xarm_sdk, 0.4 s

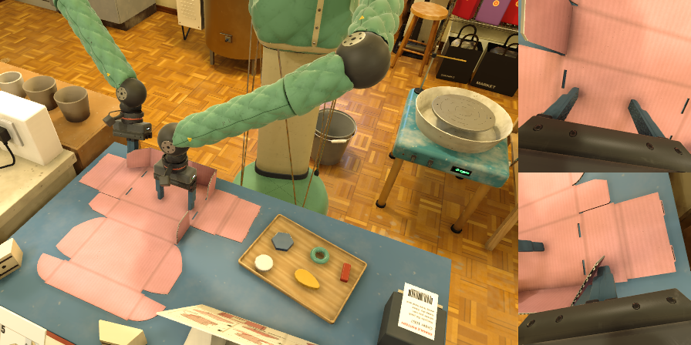R 529 -483 30, 47 3 -88, -22 -97 -14, 0. L 660 -313 16, 16 -4 -99, -27 -96 0, 90. Camera 1379 -35 888, -71 -4 -71, -11 99 5
right.set_servo_cartesian([529.1, -482.8, 30.1, -170.8, -26.4, -16.8])
right.set_gripper_position(0)
left.set_servo_cartesian([659.6, -312.9, 16.0, -180.0, -9.3, -15.5])
left.set_gripper_position(695)

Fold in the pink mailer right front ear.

right.set_servo_cartesian([567.2, -435.1, 37.2, -167.3, -18.4, -14.7])
left.set_servo_cartesian([657.7, -314.3, 0.0, -179.9, -9.3, -15.5])
left.set_gripper_position(696)
